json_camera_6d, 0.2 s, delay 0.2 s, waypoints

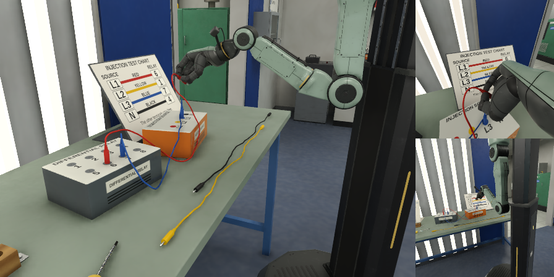R -95 -195 1077, -61 79 3, -51 -42 75, 0, tips 22 44 127, 25 67 130, 8 54 76, -13 52 68. Base. Camera 400, 0 -94 -34
{"arm": {"position": [-0.095, -0.195, 1.077], "rotation": [-0.605, -0.441, -0.663, -0.511, -0.423, 0.748], "gripper": 0.000, "thumb": [0.022, 0.044, 0.127], "index": [0.025, 0.067, 0.130], "middle": [0.008, 0.054, 0.076], "ring": [-0.013, 0.052, 0.068]}, "base": [0.000, 0.000, 0.000]}

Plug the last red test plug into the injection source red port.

{"arm": {"position": [-0.145, -0.166, 1.024], "rotation": [-0.515, -0.703, -0.491, -0.384, -0.323, 0.865], "gripper": 0.000, "thumb": [0.026, 0.063, 0.117], "index": [0.029, 0.047, 0.116], "middle": [0.008, 0.054, 0.076], "ring": [-0.013, 0.052, 0.068]}, "base": [0.000, 0.000, 0.000]}
